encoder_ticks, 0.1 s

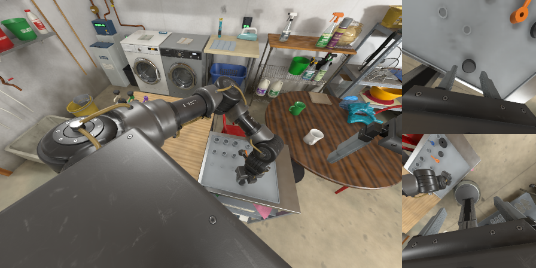R joints 158 15 -125 126 -40 45 -159, 367 -124 1359, 0 0 -100, 0 -100 0, 110. L joints 79 2 -115 96 -65 -14 51, 416 36 916, 0 0 -100, 74 -67 0, 53. Torso joints 903. Base. Head 42 53. Camera 106 48 1590, 45 40 -80, 66 -75 0
3840,2220,623,3477,1594,2564,235,110,2944,2073,736,3141,1303,1890,2633,53,903,0,0,2048,2522,2650

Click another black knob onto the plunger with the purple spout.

3839,2220,622,3479,1594,2562,236,110,2920,2077,745,3123,1299,1872,2613,53,904,0,0,2048,2521,2650
